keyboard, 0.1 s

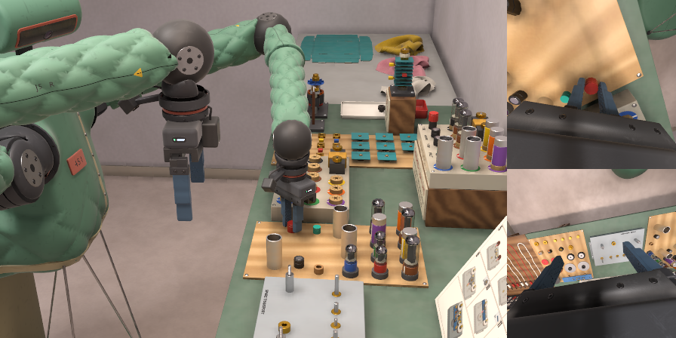R -103 446 879, 0 100 0, 7 0 100, 110. L 67 773 1352, 0 100 0, -61 0 79, 26. Base. Camera 793, -1 42 91, 100 3 0

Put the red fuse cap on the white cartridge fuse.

L> x25
